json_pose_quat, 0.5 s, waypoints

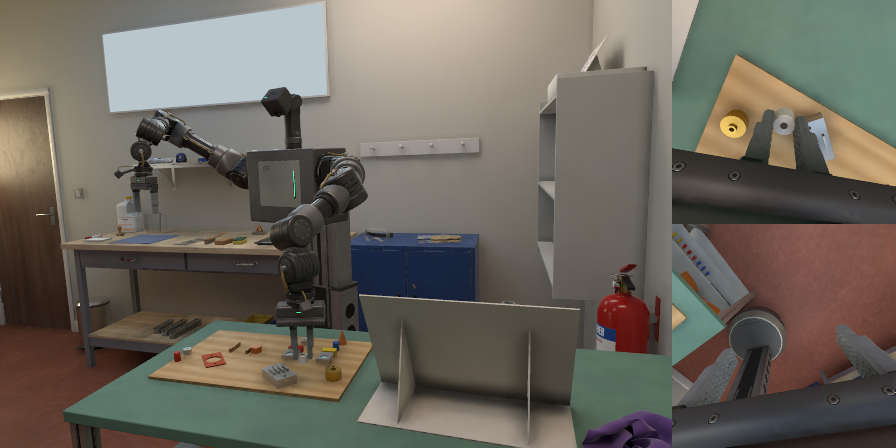R 454 -364 390, 0 0 -100, 0 -100 0, 110. L 592 534 102, 1 0 -100, 64 -77 0, 23. Base. Camera 1384 1324 557, -76 -64 -14, -64 77 -4
{"right": {"position": [0.454, -0.364, 0.390], "rotation": [0.000, 1.000, 0.000, 0.000], "gripper": 0.110}, "left": {"position": [0.592, 0.534, 0.102], "rotation": [0.000, 0.940, 0.340, 0.003], "gripper": 0.023}, "base": [0.000, 0.000, 0.000]}

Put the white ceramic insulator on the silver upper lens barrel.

{"right": {"position": [0.454, -0.365, 0.390]}, "left": {"position": [0.592, 0.534, 0.191], "rotation": [0.001, 0.940, 0.340, 0.000], "gripper": 0.000}, "base": [0.000, 0.000, 0.001]}
